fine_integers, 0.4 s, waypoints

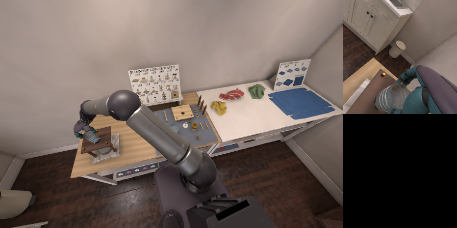R 491 519 263, 1 0 -100, -1 100 0, 50, tips 16 13 124, 24 78 125, 7 78 125, -10 43 56, -22 42 51. Base. Camera 13 133 919, 57 -19 -80, -32 -95 0
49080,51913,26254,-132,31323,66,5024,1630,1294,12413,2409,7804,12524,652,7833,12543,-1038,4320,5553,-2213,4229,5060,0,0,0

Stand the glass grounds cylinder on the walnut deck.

49104,51937,25855,-131,31322,69,3517,1592,2551,12307,2355,7298,12463,641,7153,12410,-1012,4262,5563,-2158,4184,5095,-9,23,0
